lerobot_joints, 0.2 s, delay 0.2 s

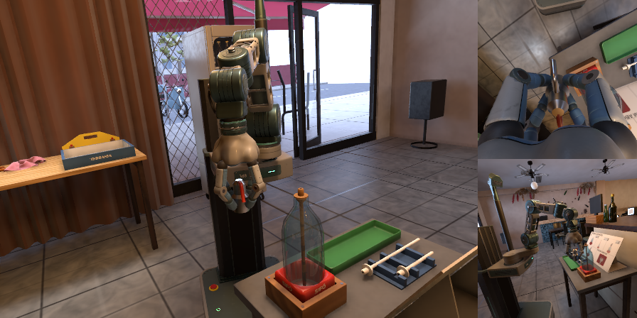R joints -24 50 20 95 0 64 -61, 569 -107 239, 0 0 -100, 82 58 0, 34, tips 0 -27 156, 27 0 158, 0 26 158, -27 0 158. Torso joints 587. Camera 1227 -229 523, -95 18 -27, 21 97 -9
{"j1.pos": -23.9, "j2.pos": 50.0, "j3.pos": 20.4, "j4.pos": 95.4, "j5.pos": 0.1, "j6.pos": 64.5, "j7.pos": -61.4, "grip.pos": 21, "thumb_x.pos": 0.0, "thumb_y.pos": -27.2, "thumb_z.pos": 156.0, "index_x.pos": 26.7, "index_y.pos": 0.0, "index_z.pos": 158.3, "middle_x.pos": 0.0, "middle_y.pos": 26.2, "middle_z.pos": 157.7, "ring_x.pos": -26.5, "ring_y.pos": 0.0, "ring_z.pos": 157.9, "t1.pos": 587.5}

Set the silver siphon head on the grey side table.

{"j1.pos": -28.7, "j2.pos": 55.6, "j3.pos": 27.0, "j4.pos": 97.0, "j5.pos": 0.1, "j6.pos": 56.0, "j7.pos": -44.5, "grip.pos": 12, "thumb_x.pos": 0.0, "thumb_y.pos": -10.1, "thumb_z.pos": 147.9, "index_x.pos": -9.3, "index_y.pos": 3.0, "index_z.pos": 137.3, "middle_x.pos": 0.0, "middle_y.pos": -8.8, "middle_z.pos": 136.7, "ring_x.pos": 8.5, "ring_y.pos": 3.0, "ring_z.pos": 138.0, "t1.pos": 587.8}
